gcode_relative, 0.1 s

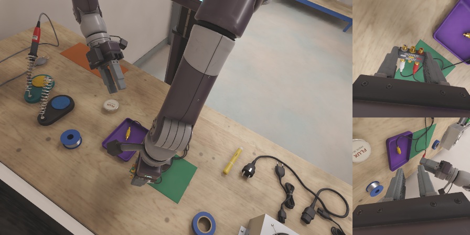R 430 -14 133, 36 72 -59, -30 69 66, 28. L 581 183 64, 11 -21 -97, -90 -43 -1, 50. Camera 749 288 588, -58 -17 -79, -50 85 18

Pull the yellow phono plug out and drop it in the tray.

T2 G91 G1 X2.1 Y3.3 Z-0.8 A3.0 B0.3 C-4.8 S40.0
